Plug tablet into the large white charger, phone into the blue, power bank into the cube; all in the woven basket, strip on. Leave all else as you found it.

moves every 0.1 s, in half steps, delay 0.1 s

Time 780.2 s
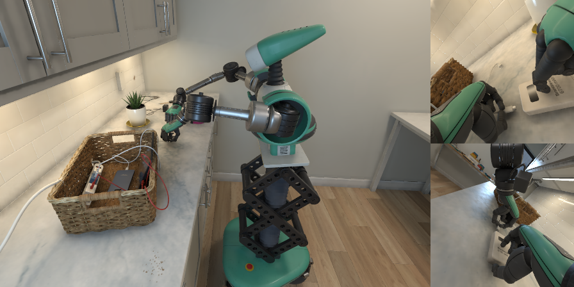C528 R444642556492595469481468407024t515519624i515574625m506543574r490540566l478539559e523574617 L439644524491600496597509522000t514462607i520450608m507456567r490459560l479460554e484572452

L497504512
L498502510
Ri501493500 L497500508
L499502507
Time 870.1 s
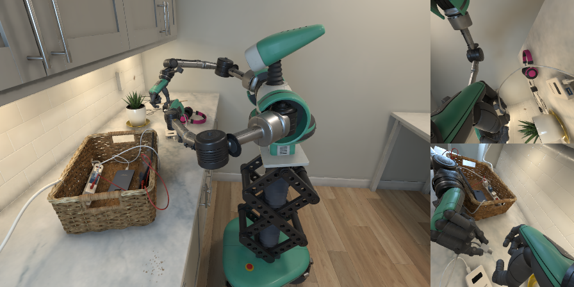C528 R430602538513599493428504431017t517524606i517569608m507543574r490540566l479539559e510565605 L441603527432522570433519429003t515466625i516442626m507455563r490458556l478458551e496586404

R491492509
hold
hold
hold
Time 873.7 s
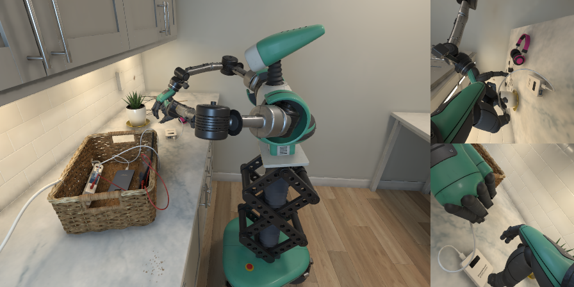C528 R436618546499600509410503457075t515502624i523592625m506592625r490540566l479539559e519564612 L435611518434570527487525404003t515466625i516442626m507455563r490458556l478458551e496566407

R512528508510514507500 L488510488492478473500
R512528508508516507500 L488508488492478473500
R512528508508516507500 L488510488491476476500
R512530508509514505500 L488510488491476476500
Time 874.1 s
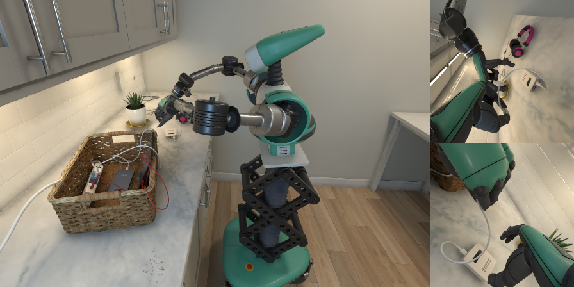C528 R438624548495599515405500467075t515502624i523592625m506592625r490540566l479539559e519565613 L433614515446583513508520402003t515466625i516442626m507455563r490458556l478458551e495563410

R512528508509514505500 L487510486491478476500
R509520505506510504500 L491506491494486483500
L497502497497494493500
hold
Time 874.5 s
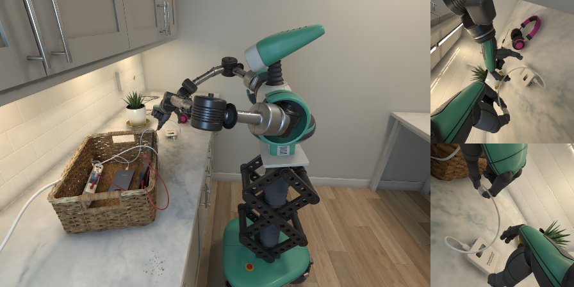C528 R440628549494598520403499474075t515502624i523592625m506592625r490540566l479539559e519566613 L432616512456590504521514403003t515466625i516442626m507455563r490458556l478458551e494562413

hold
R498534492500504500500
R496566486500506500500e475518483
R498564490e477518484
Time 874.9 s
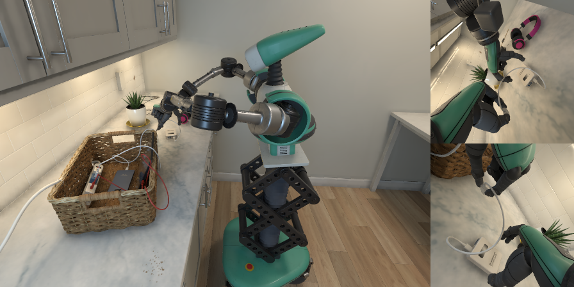C528 R440633548494598520403499476075t515502624i523592625m506592625r490540566l479539559e518566612 L432616513456590503521514403003t515466625i516442626m507455563r490458556l478458551e493562413

R498540496e490508493
R500526500e493508494
R502522499
R502516499
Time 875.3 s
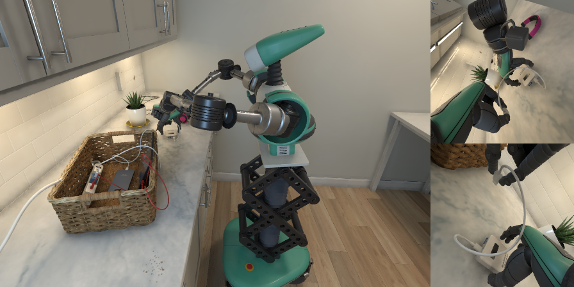C528 R439642547495598520403499476075t515502624i523592625m506592625r490540566l479539559e515569610 L431616513456590503521514403003t515466625i516442626m507455563r490458556l478458551e493562413

R500506500
hold
hold
Rt500504500i500496500m500497500
Rt500506500i500494500m500495500
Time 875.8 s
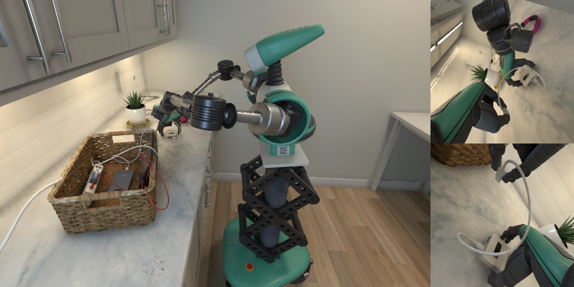C528 R439643547494598520403499476075t515502624i523592625m506592625r490540566l479539559e514570610 L432616513456590503521514403003t515466625i516442626m507455563r490458556l478458551e493562413

Rt500506500i500494500m500495500
Rt500506500i500494500m500495500
Rt500505500i500494500m500495500
Rt500505500i500494500m500495500
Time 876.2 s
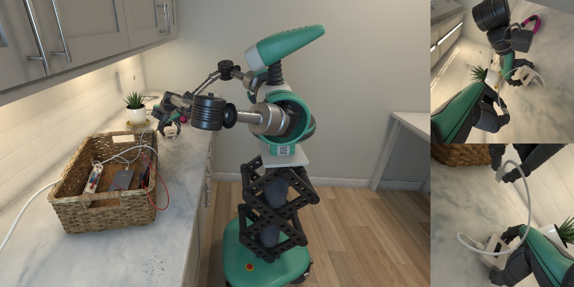C528 R439643547494598520403499476061t515509624i523584625m506585625r490540566l479539559e514570610 L432616513456590503521514403003t515466625i516442626m507455563r490458556l478458551e493562413

Rt500505500i500499500m500495500
Rt499500500m500495500
Rt500507500i500497500m500498500
Rt501519498i499490499m500492498r500500497l500500498
Rt502532495i499485499m500487497
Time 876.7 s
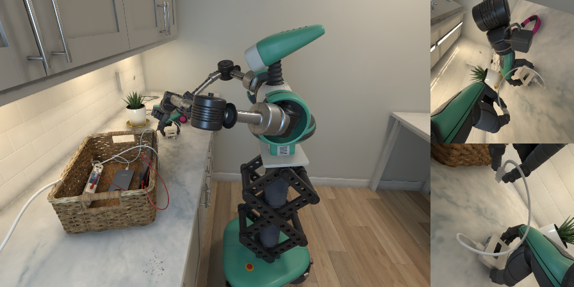C528 R439643547494598520403499476057t515510624i524582625m506582625r490540566l479539559e514570610 L432616513456590503521514403003t515466625i516442626m507455563r490458556l478458551e493562413

Rt502533493i499484498m500485496r500500497l501500497
Rt502533493i499483498m500484496r500500497
Rr500500497l501501498
Rt503533493r500500497l500500498
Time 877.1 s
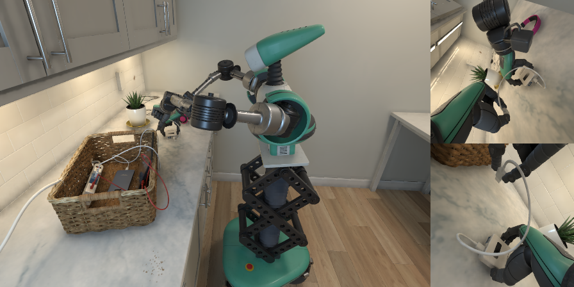C528 R439643547494598520403499476054t515512624i524581625m506581625r490540562l479540556e514570610 L432616513456590503521514403003t515466625i516442626m507455563r490458556l478458551e493562413

Rr500500497l500500498
hold
R500498500r500501497l500501498
R500492500
R502484499
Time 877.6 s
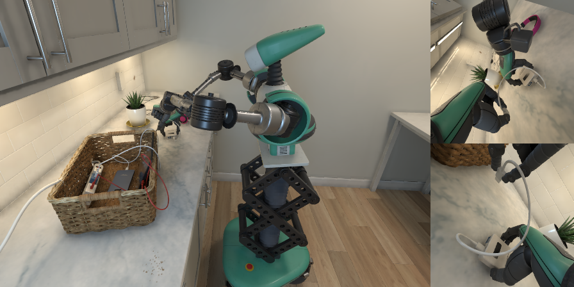C528 R439643547495598520403499476054t515512625i524581625m506581625r490541558l479540553e514570610 L431616513456590503521514403003t515466625i516442626m507455563r490458556l478458551e493562413

R502472499r500501499l500501499
R502466499
R500460500
R500460500r499501499l500501499
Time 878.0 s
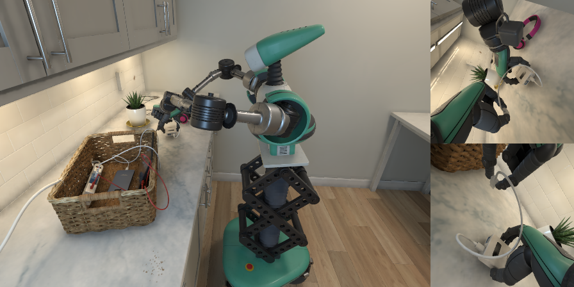C528 R439637547494598520403499476054t515512625i524581625m506581625r490541557l478541552e516568611 L432616513456590503521514403003t515466625i516442626m507455563r490458556l478458551e493562413

R500472500
hold
hold
hold
R502464499 L498472496
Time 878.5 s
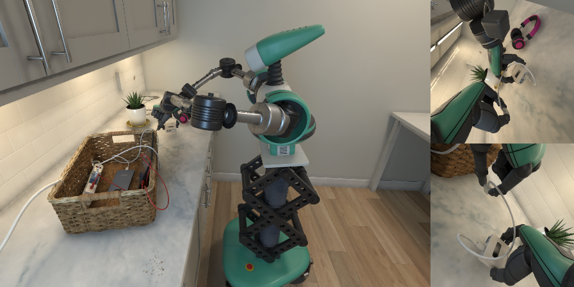C528 R439633547494598520403499476054t515512625i524581625m506581625r490542556l478542551e516567611 L431616513456590503521514403003t515466625i516442626m507455563r490458556l478458551e493562413

R502430499e508474498 L496444495
R504414498e513464500 L495430494
R504416498 L497432493
R502416499 L494436487
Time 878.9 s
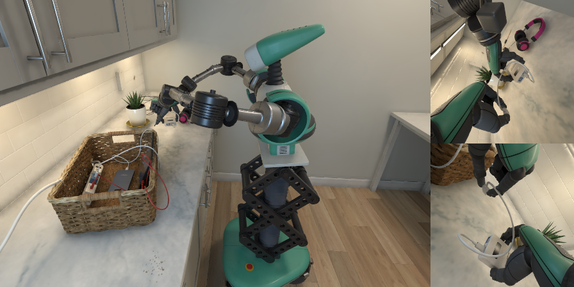C528 R439620547494598520403499476054t515512625i524581625m506581625r490542556l478542551e518561611 L431605511456590503521514403003t515466625i516442626m507455563r490458556l478458551e495558413

R500416500 L489436481e514478491
R502418499 L487440473e515480489
R502416499 L487442468e513490485
R502414499 L488442466
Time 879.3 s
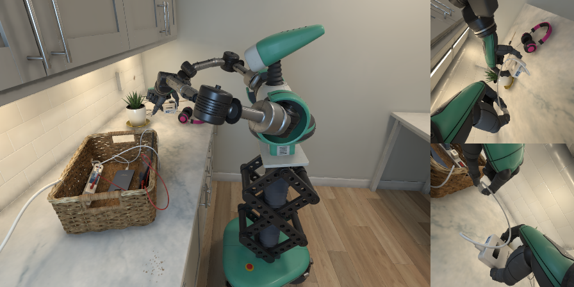C528 R439603547494598520403499477054t515512625i524581625m506581625r490542556l478542551e520556610 L428592507456590504521514403003t515466625i516442626m507455563r490458556l478458551e498555410

R502422499 L489448467
R502452499 L493466479
L497488493
hold
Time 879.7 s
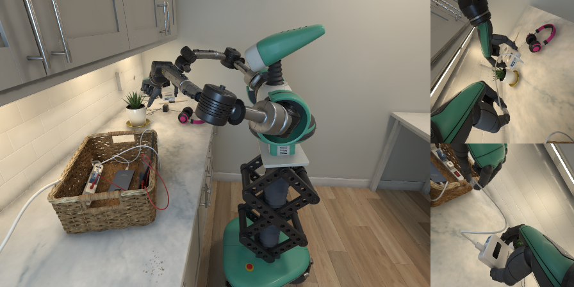C528 R439590547494598520403499477054t515512625i524581625m506581625r490542556l478542551e520553609 L427583501456590504521514403003t515466625i516442626m507455563r490458556l478458551e499554409

hold
hold
Rt504533492r500501500
B500503500
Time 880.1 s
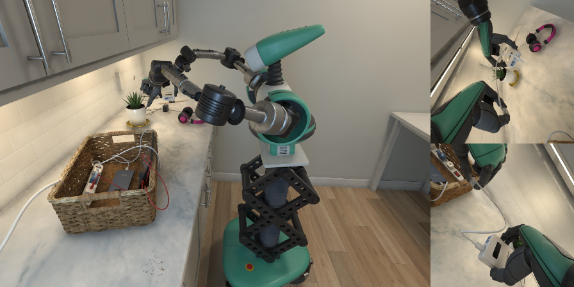C528 R439590547494598520403499477054t515512625i524581625m506581625r490542556l478542551e520553609 L426583502456590504521514403003t515466625i516442626m507455563r490458556l478458551e499554409

B500510500
B501520499
B501531499
B501541499
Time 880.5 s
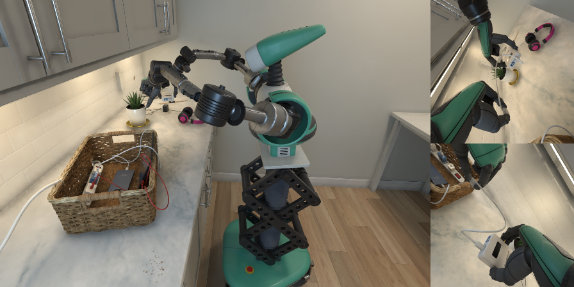C528 R439590543494598520403499477054t517513624i524581625m506581625r490543556l478542551e520553605 L426583498456590503521513403003t515466625i516442626m507455563r490458556l478458551e498554405

B502549499
B502555498
B502559498
Rt501532492i499482497 B502561498
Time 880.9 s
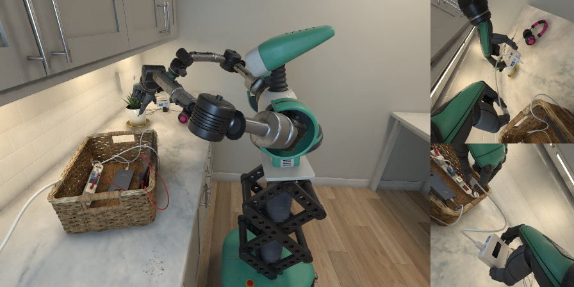C528 R437590521494598520403499477054t517513624i524582625m506581625r490543556l478542551e519553585 L424583475456590504520514403003t515466625i516442626m507455563r490458556l478458551e496554385

R502496499 B502560498
B502558498
B502553498
B502547498
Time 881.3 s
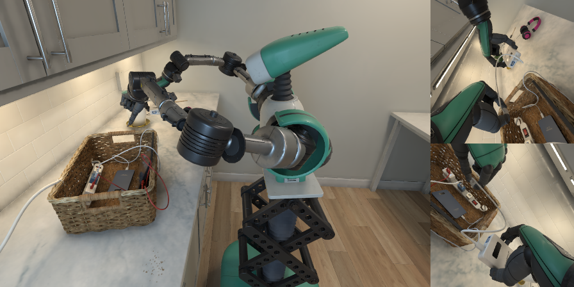C528 R435590496495598520403499478054t516512624i524581625m506581625r490543556l478542551e517553560 L422583451456590504520514403003t515466625i516442626m507455563r490458556l478458551e493554360

B501539498
B501530499
B501520500
hold
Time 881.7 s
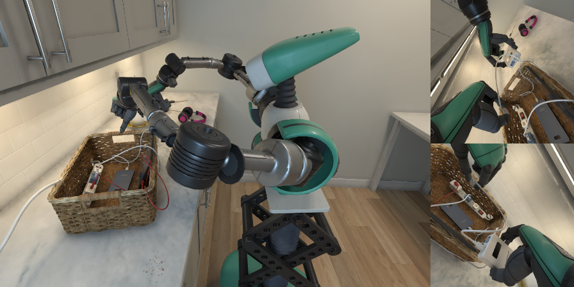C528 R434590480495598521402499478054t516512624i524581625m506581625r490543556l478542551e516553541 L420583435456590505519514403003t515466625i516442626m507455563r490458556l478458551e491555342

hold
hold
hold
hold
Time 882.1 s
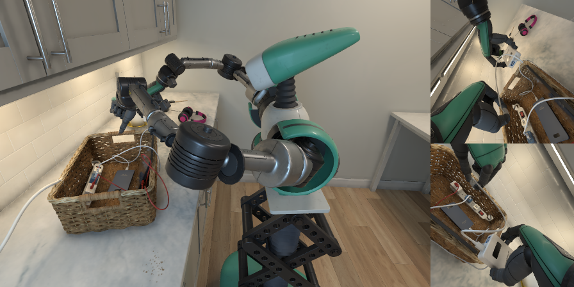C528 R434590481495598520402499478054t516512624i524581625m506581625r490543556l478542551e515553541 L420583436456590504519514403003t515466625i516442626m507455563r490458556l478458551e491555341

hold
hold
hold
hold
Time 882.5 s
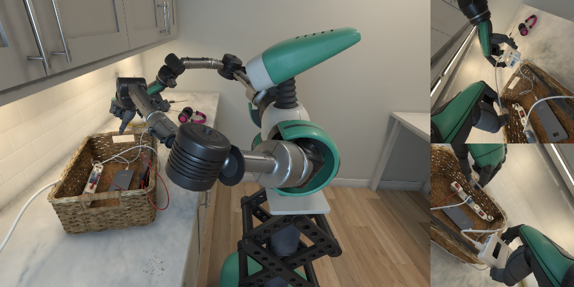C528 R434590480495598520402499478054t516512624i524581625m507581625r490543556l478542551e515553541 L420583435456590504519514403003t515466625i516442626m507455563r490458556l478458551e491554341

hold
hold
hold
R483500473500502500500 L490504474500498500500
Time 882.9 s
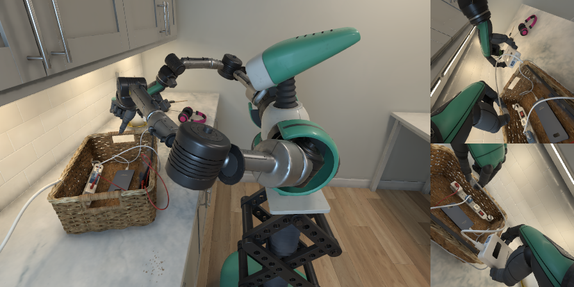C528 R434590480495598520402499478054t516512624i524581625m507581625r490543556l478542551e516553541 L420583435456590504519514403003t515466625i516442626m507455563r490458556l478458551e491554341

R464502446500506500500 L479508450499496498500
R454504429500506500500 L471512437
R454504429500506500500 L470514435499496498500
R455502432500506500500e455486432 L471512437499496498500e511512477
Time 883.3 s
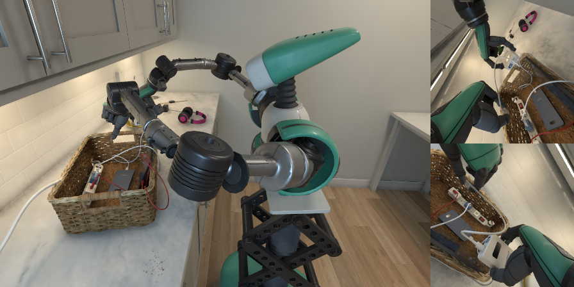C528 R425591468496598520402500482054t516512624i524581625m507581625r490543556l478542551e505551530 L415586423457590503522513403003t515466625i516442626m507455563r490458556l478458551e493558336

R457502436501508502500e458488429 L475510441499496498500
R460502437501506502500e460494428 L475510441500496500500
R459502435498506501500e461500425 L474510439500494500500
R456502434498506501500e467502425 L473510437499494498500
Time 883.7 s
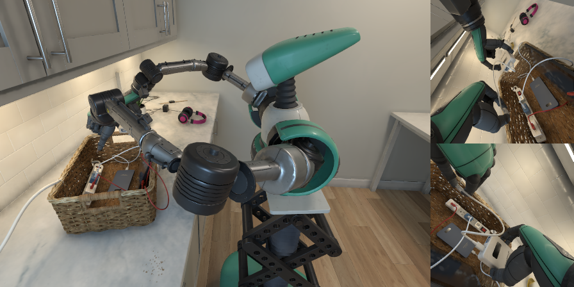C528 R416592454497598521401500487054t516512624i524581625m507581625r490543556l478542551e496549514 L409588411457590501525513404003t515466625i516442626m507455563r490458556l478458551e495561332

R458504438501506502500 L476510443
R475502461501504502500 L484506466
L495502489
hold
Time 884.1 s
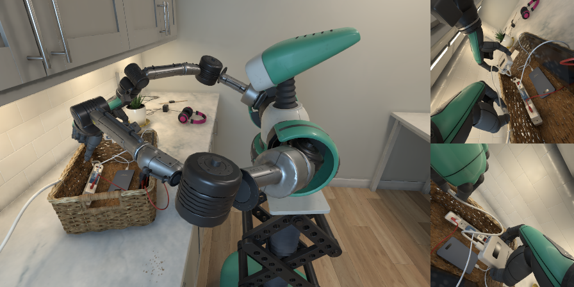C528 R410593445497598521400500490054t516512624i524581625m507581625r490543556l478542551e492550503 L405590402458591501527513404003t515466625i516442626m507455563r490458556l478458551e496563330

hold
hold
R499498498
L499500498
